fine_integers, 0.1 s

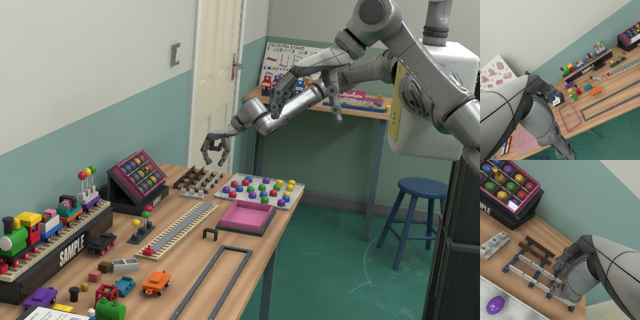R 673 -444 88, 6 -1 -100, 99 -11 6, 24, tips 15 30 134, 25 71 135, 6 71 135, -11 43 71. L 350 540 506, 0 0 -100, -100 0 0, 104, tips 9 10 133, 25 -112 135, 6 -113 135, -11 -113 131. Base. Camera 324 1904 802, 11 -95 -28, -99 -13 8
67348,-44353,8787,23083,20664,588,2416,1526,3045,13401,2539,7097,13527,634,7063,13467,-1073,4338,7144,34954,53981,50613,22198,-22196,-8,10370,877,992,13309,2490,-11246,13485,649,-11257,13531,-1138,-11328,13127,0,0,0

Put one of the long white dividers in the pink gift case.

67411,-44390,8001,23074,20652,590,2406,1544,3058,13356,2536,7121,13505,632,7082,13475,-1073,4386,7098,34951,53972,50614,22204,-22201,-2,10370,877,992,13309,2490,-11246,13485,649,-11258,13531,-1138,-11328,13127,-2,12,2
